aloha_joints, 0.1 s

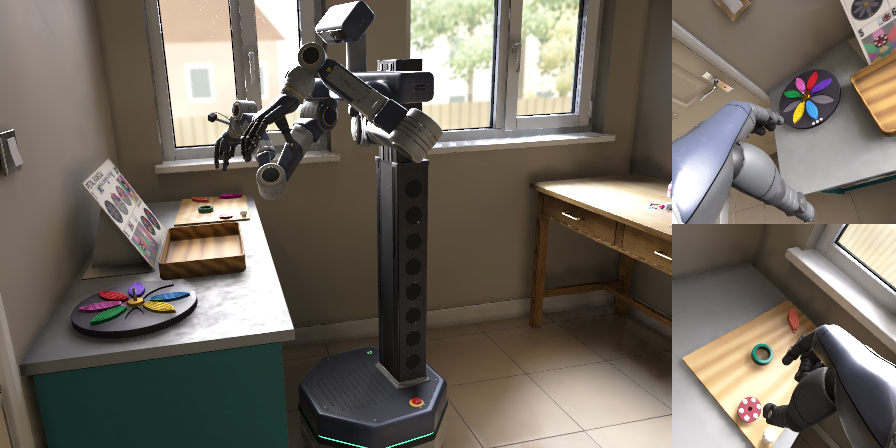R joints -24 54 58 123 -58 -95 8, 393 -413 201, 21 4 -98, 20 -98 0, 35, tips 15 13 124, 15 81 126, 6 43 74, -10 40 66, -22 39 59. L joints 79 95 -47 116 91 -97 37, 394 297 344, 0 0 -100, -100 0 0, 96, tips 15 12 123, 21 -106 124, 4 -106 125, -13 -107 122, -28 -104 102. Torso joints 554. Base. Camera 732 1565 547, -35 -89 -28, -93 37 -4
[1.387, 1.654, -0.820, 2.024, 1.582, -1.694, 0.647, 1.00, 0.015, 0.012, 0.123, 0.021, -0.106, 0.124, 0.004, -0.106, 0.125, -0.013, -0.107, 0.122, -0.028, -0.104, 0.102, -0.418, 0.945, 1.006, 2.139, -1.019, -1.662, 0.136, 0.36, 0.015, 0.013, 0.124, 0.015, 0.081, 0.126, 0.006, 0.043, 0.074, -0.010, 0.040, 0.066, -0.022, 0.039, 0.059, 0.554, 0.000, 0.000, 0.000]

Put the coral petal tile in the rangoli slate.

[1.386, 1.654, -0.821, 2.023, 1.582, -1.694, 0.648, 1.00, 0.015, 0.012, 0.123, 0.021, -0.106, 0.124, 0.004, -0.106, 0.125, -0.013, -0.107, 0.122, -0.028, -0.104, 0.102, -0.373, 0.935, 1.049, 2.090, -0.985, -1.599, 0.220, 0.36, 0.015, 0.012, 0.124, 0.014, 0.081, 0.125, 0.006, 0.043, 0.074, -0.010, 0.040, 0.066, -0.021, 0.039, 0.059, 0.554, 0.000, 0.000, 0.000]
